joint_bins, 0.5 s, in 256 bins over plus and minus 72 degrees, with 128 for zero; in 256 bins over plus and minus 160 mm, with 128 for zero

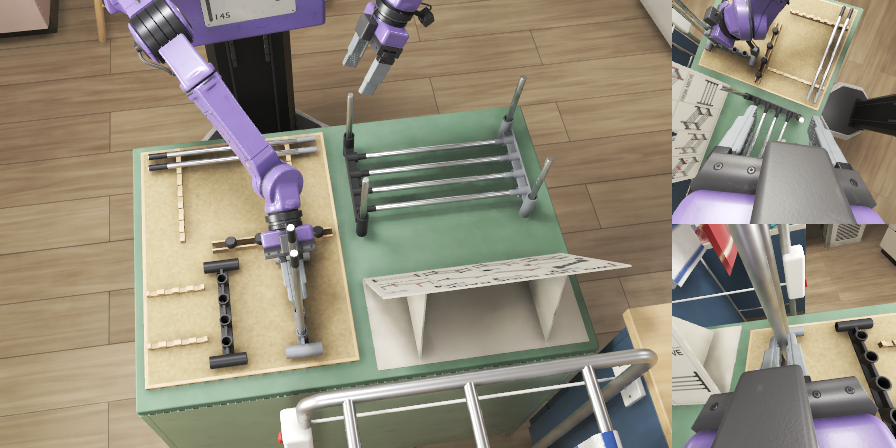R joints 118 -12 24 68 -105 -35 124, 749 -32 112, 87 -3 -49, -3 -100 0, 11. L joints 130 67 81 119 -30 -91 -4, 426 163 304, 21 -46 -86, -98 -12 -17, 74. Torso joints 675. Base. Camera 1274 -91 1357, -46 12 -88, 23 97 1

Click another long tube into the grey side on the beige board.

128 128 128 129 127 128 130 66 128 128 128 128 128 128 128 201 128 128 128 128
